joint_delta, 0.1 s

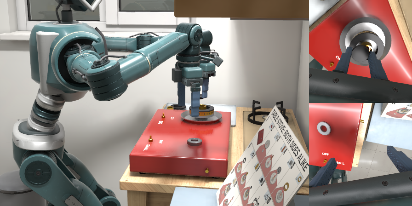R joints 108 89 -89 120 -80 106 -148, 329 -402 236, 0 0 -100, 0 -100 0, 110. L joints 84 5 -75 70 -101 102 -98, 509 -17 171, -1 1 -100, 33 -95 -1, 36. Torso joints 326. Base. Camera -94 -1648 602, 24 93 -26, 97 -25 -1

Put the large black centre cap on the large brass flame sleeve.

L501470495473496491504490
